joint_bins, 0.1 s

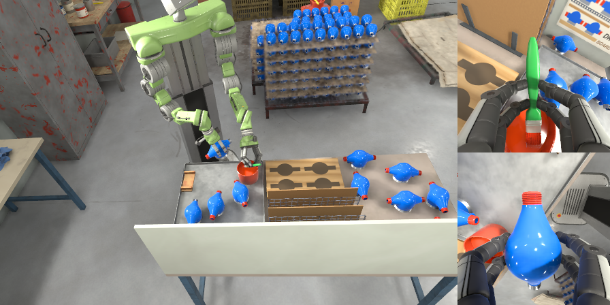R joints -17 -35 64 87 136 143 -37, 381 -52 158, 3 22 -97, -100 -5 -4, 69, tips 19 -43 146, 18 42 146, -18 42 146, -18 -43 146. L joints -14 -37 71 64 21 -55 116, 580 47 156, 72 -28 -64, -13 -95 27, 12, tips 18 12 146, 18 -16 146, -18 -11 145, -18 11 145. Torso joints 721. Base. Camera 1538 -411 1396, -65 23 -73, 45 88 -12

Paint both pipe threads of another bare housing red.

129 132 121 133 125 134 163 110 128 128 128 128 128 128 128 128 128 128 128 128 128 129 126 127 127 130 127 0 128 128 128 128 128 128 128 128 128 128 128 128 128 128 128 128
